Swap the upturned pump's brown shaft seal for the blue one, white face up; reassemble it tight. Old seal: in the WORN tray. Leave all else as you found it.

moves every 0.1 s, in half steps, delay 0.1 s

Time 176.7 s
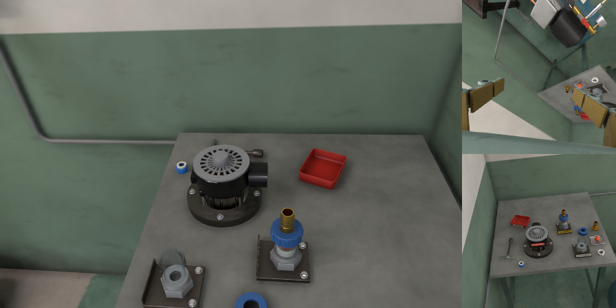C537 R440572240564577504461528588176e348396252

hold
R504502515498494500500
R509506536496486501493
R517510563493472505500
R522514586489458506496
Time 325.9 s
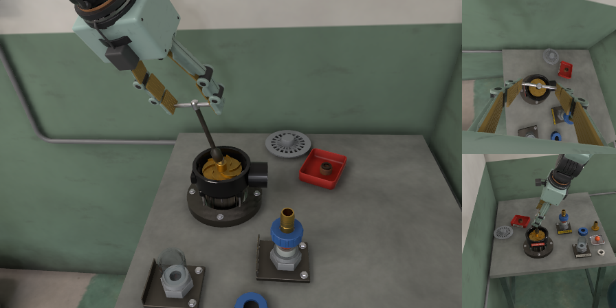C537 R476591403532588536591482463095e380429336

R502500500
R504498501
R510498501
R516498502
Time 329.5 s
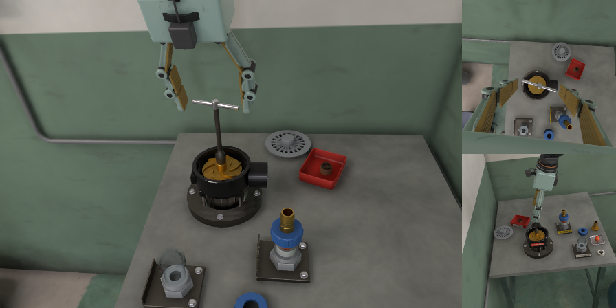C537 R486592405508596526599496484116e392444338

R501500506474448496500
R503500507474448498500
R501500504478450501500
R501500504480456501500
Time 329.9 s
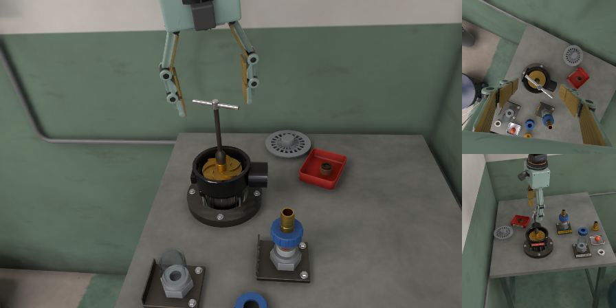C537 R487592406503599511597495522116e393451345

R502502502484466502500
R502500502488474500500
R500502502492484501460
R500500500496494499460
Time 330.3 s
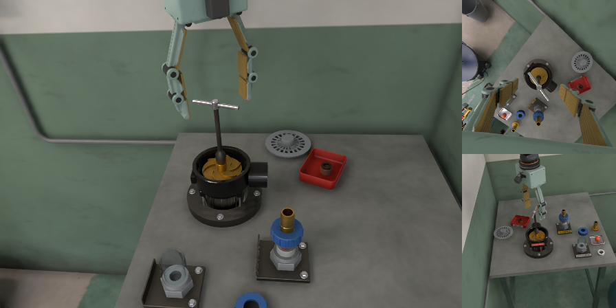C537 R487592407500600500589500546116e395458352

R500498500500500500460
R500500500500500500460
R500500500500500500470
hold
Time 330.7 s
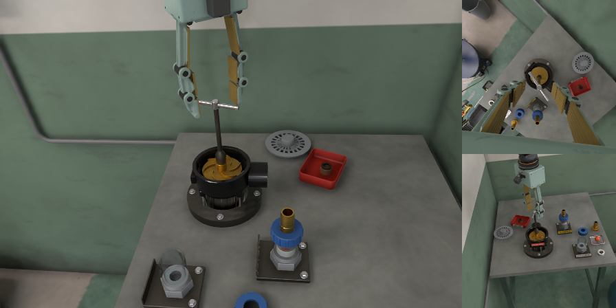C537 R487592407500600500589500546062e395458352

hold
hold
R500500500500516500500
R500500500500546500500
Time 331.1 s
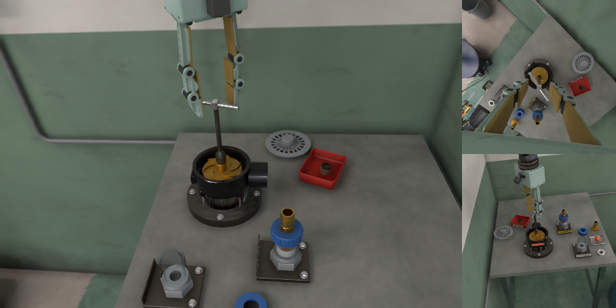C537 R487592407500600500590500543060e395458352

R500500500500568500500
R500500500500574500500
R500500500500574500500
R500500500500576500500
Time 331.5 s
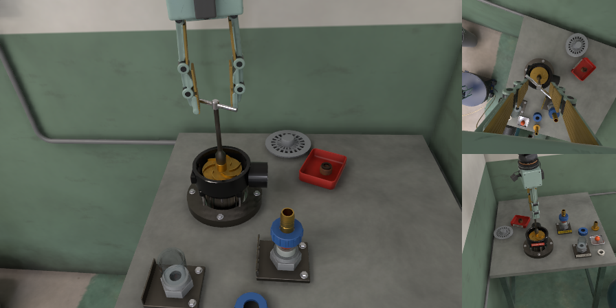C537 R487592407500600500600500494061e395458352

R500500500500578500500
R500500500500578500500
R500500500500578500500
R500500500500580500500
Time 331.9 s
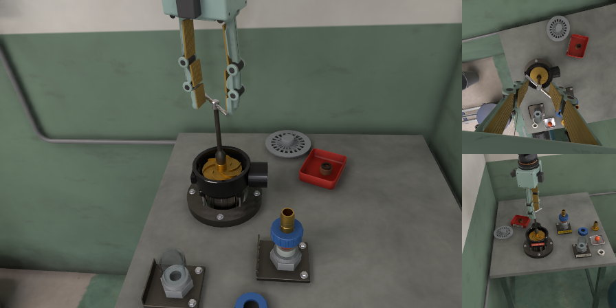C537 R487592407500600500587500450061e395458352

R500500500500582500500
R500500500500584500500
R500500500500584500500
R500500500500584500500
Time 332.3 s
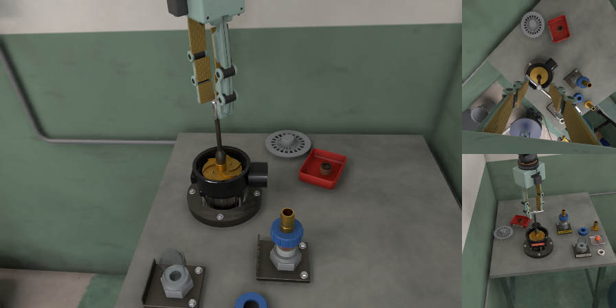C537 R487592407500600500550500413061e395458352

R500500500500584500500
R500500500500586500500
R500500500500588500500
R500500500502590500500
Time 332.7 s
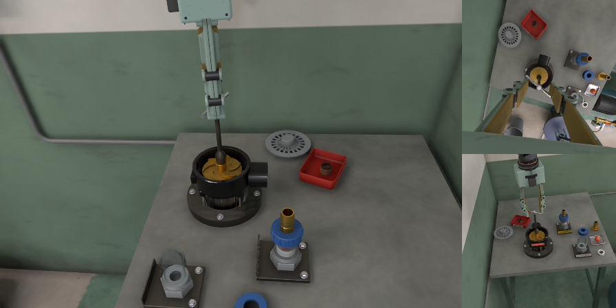C537 R487592407500600500500500400062e395458352

R500500500502584500500
R498500500500576500500
R498500500500570500497
R498500500500568500500
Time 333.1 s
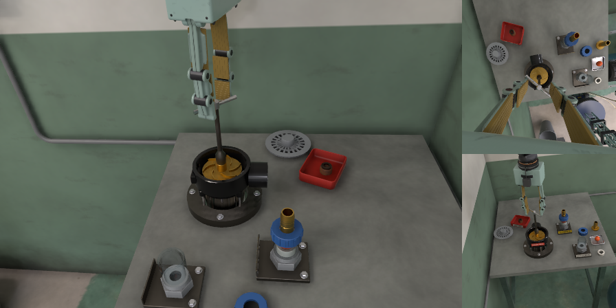C537 R487592407500600500456500410063e395458352

R500500500502558500500
R498500500500540500500
hold
hold
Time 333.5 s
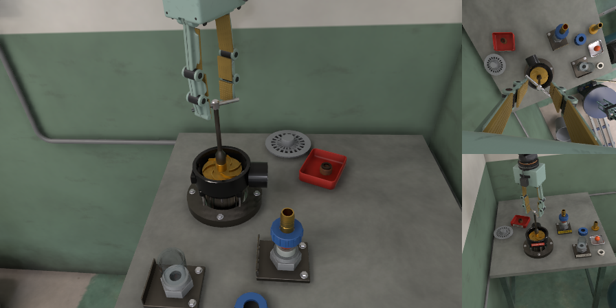C537 R487592407500600500438500421063e395458352

hold
hold
R500500500500500500500
R500500500500482500540
R500500500500482500540
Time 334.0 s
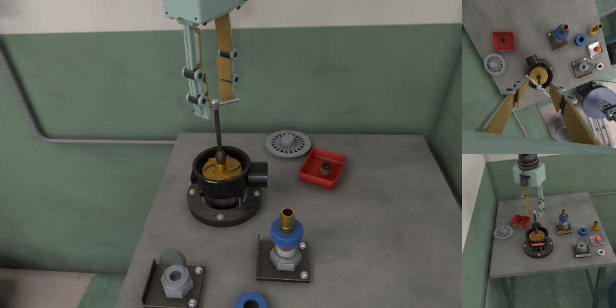C537 R487592407500600500444500417060e395458352

R500500500500494500540
R500500500500502500540
R500500500500502500537
hold
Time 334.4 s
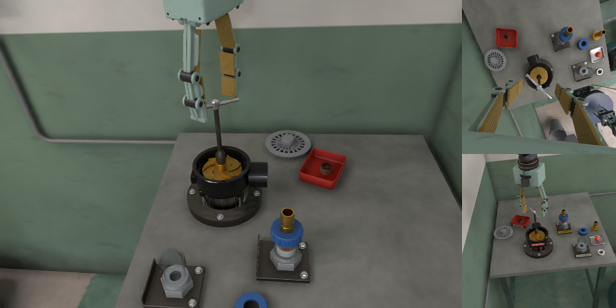C537 R487592407500600500446500416108e395458352

hold
hold
R500500500500502500500
R500500500496510497500
R500500502491522495500
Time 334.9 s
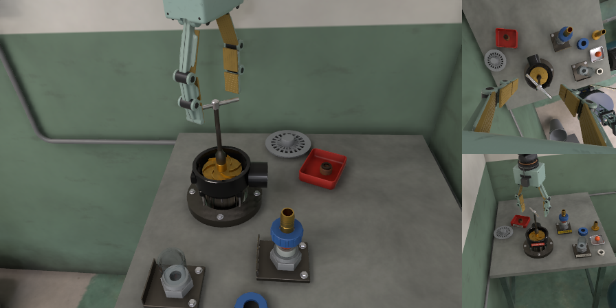C537 R487592407500600500446500416117e395458352

R497500506483534491500
R497502506479542489500
R497504506478548485500
R497504504477552480500
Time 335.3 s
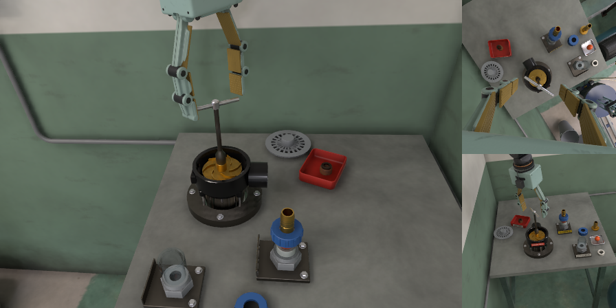C537 R487592407505599488426495433117e392461359

R497500506477548478500
R499500506481542479500
R499502506486532484500
R498502502490522488460
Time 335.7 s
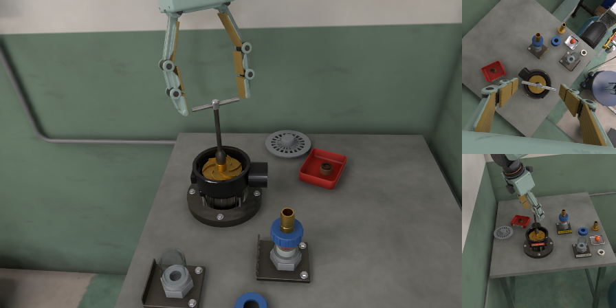C537 R486592408511595472407500462117e390466367

R500500502493510493460
R498498500496502497460
R500500500498500500460
R500502500500500500460
